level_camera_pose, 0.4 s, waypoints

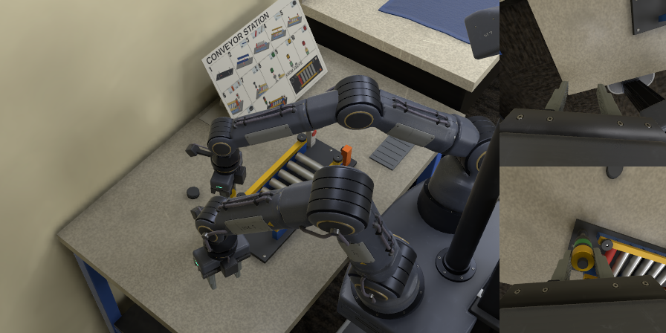R -95 1295 971, 0 100 0, 28 0 96, 35. L -95 1232 702, 0 100 0, 88 0 48, 48. Base. Camera 1447, -3 77 64, 100 3 0
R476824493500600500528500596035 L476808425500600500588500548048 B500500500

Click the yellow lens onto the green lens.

R476823493500600500528500596000 L476808425499600500588500548048
